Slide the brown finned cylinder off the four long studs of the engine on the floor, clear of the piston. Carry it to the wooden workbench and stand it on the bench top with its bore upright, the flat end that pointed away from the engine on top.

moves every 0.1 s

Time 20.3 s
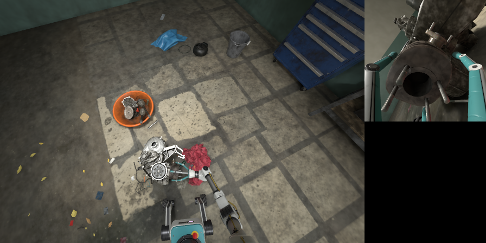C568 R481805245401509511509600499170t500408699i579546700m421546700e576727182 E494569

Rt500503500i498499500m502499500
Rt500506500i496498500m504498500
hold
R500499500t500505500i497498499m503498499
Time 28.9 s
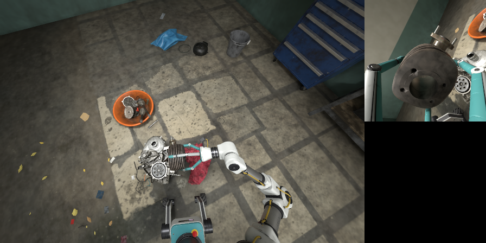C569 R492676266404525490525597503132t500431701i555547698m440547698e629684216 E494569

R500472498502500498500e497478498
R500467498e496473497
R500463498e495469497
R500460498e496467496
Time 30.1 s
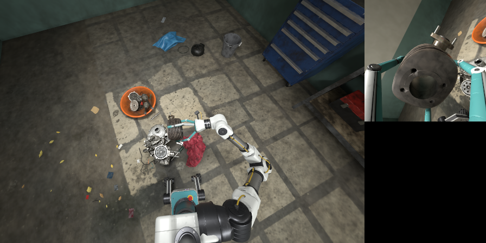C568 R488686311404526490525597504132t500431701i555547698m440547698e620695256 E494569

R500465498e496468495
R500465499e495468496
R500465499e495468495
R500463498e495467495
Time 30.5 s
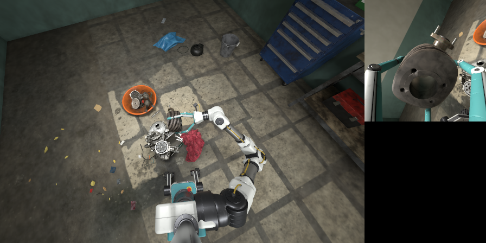C568 R486689326404526490525597504132t500431701i555547698m440547698e617696269 E494569

R500465498e495467495
R500463498e495467496
R500464499e496467496
R500465498e496468496
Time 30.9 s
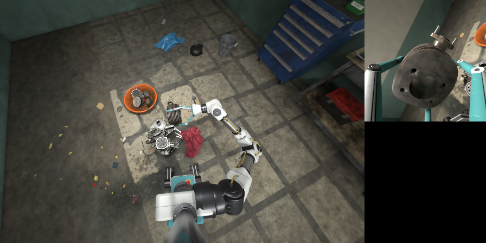C568 R485691340404526490525597504132t500431701i555547698m440547698e614698281 E494569

R500465499e496468496
R500465498e496468496
R500465499e496468497
R500466498e496469497
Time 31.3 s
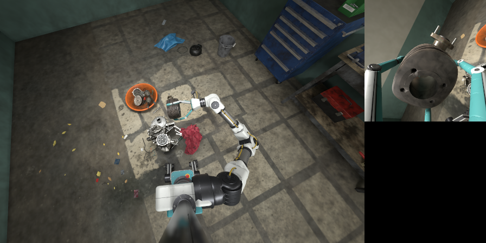C568 R484692351404526490525597504132t500431701i555547698m440547698e611698291 E494569

R501466498e496469497
R501466498e496469497
R501465498e496468497
R500464498e496468498
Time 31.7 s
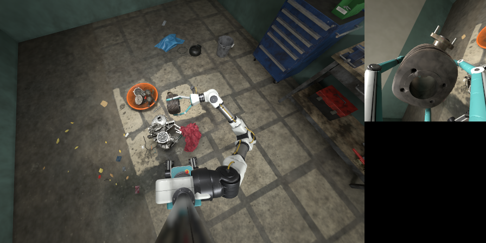C568 R483693360404526490526597504132t500431701i555547698m440547698e609697297 E494569

R500465499e496469498
R500465499e496469498
R500465499e496468498
R500464498500500499500e497467498
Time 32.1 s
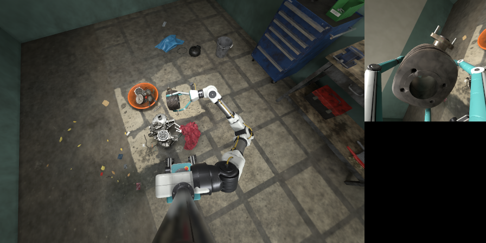C568 R482694368404526490525597504132t500431701i555547698m440547698e606697305 E494569

R500464498e497467499
R500464498e497469499
R500465498e497470499
R500466498e497470499
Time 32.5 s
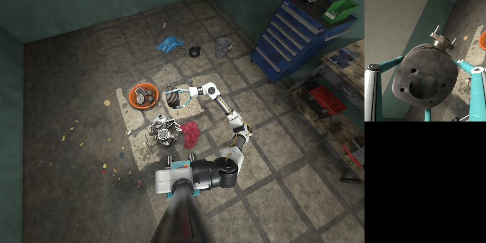C568 R481694375404526490526597503132t500431701i555547698m440547698e604698310 E494569

R501465498e498470499
R501465498e498470499
R501466498e498471499
R500469498e497472499
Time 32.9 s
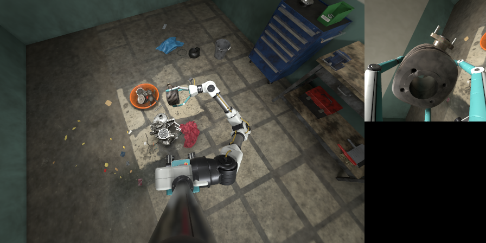C568 R481694379404526490525597503132t500431701i555547698m440547698e603699314 E494569

R500473498e497475499
R500478498e498480499
R500482498e498488499
R500486498e498493500
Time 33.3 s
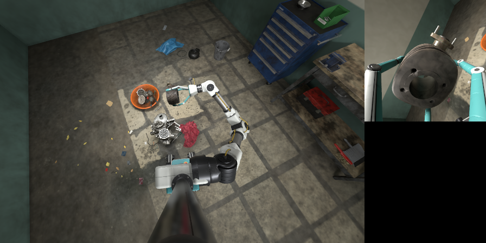C568 R480696382404526490526597503132t500431701i555547698m440547698e602700316 E494569

Re499497501
hold
hold
hold
E488493
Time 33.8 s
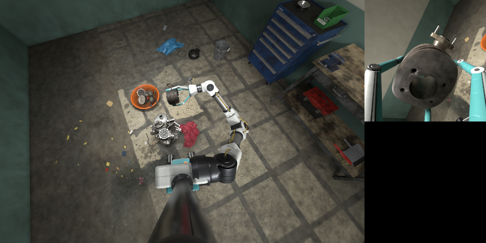C568 R480697382404526490526597503132t500431701i555547698m440547698e601701315 E494569

E462478
E428458
E399442
E385433
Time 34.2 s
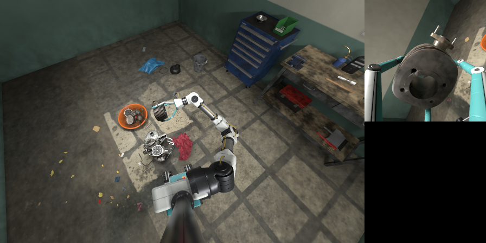C563 R456698374407526474525597507132t500431701i555547698m440547698e587702329 E485563

E391437
E416451
hold
hold
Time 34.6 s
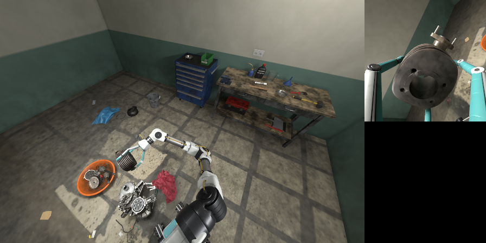C548 R400702334428526435519597517132t500431701i555547698m440547698e537706352 E459548

hold
hold
hold
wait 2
B500498500
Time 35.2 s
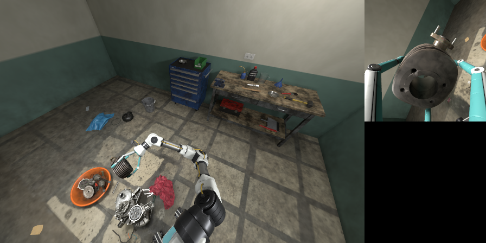C547 R398702331430526434519597518132t500431701i555547698m440547698e534706352 E457547

B500493500
B500486500
R504492501 B500477500
B500467500
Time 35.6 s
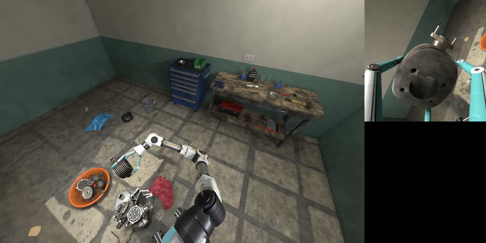C546 R399702333430526434519597518132t500431701i555547698m440547698e537706355 E457547

B500459500
B500452500
B500447500
B500442500
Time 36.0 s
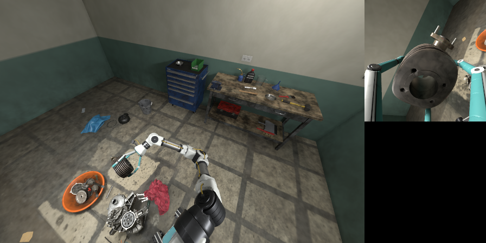C546 R399702333430526434519597518132t500431701i555547698m440547698e537706354 E457547

B500437500
B500434500
B500431500
B500430500
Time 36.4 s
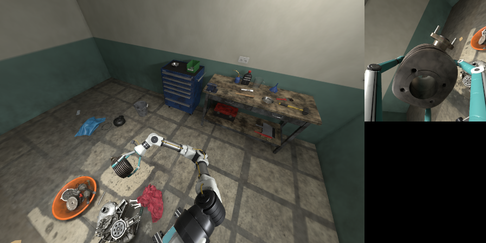C547 R399702332430526433519597518132t500431701i555547698m440547698e536706353 E457547

B500430500
B500432500
B499434500
B499437500
